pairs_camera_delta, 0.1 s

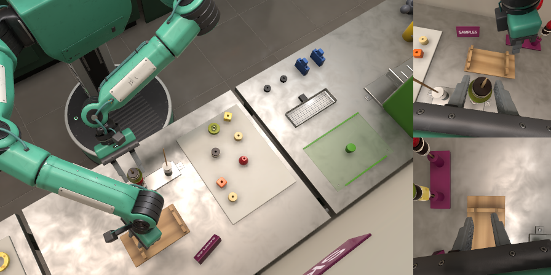R -199 290 985, -27 57 77, -69 -68 26, 30. L -212 103 993, 38 82 43, -84 50 -22, 42. Base. Camera 1936, 2 -39 -92

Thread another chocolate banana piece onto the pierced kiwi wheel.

R: position x=+0 y=+0 z=+0 | L: position x=+0 y=+0 z=+0 rotation rx=-0.1 ry=-0.1 rz=+0.0 grip=+3 | base forward=+0 left=+0 turn_left=+0.0
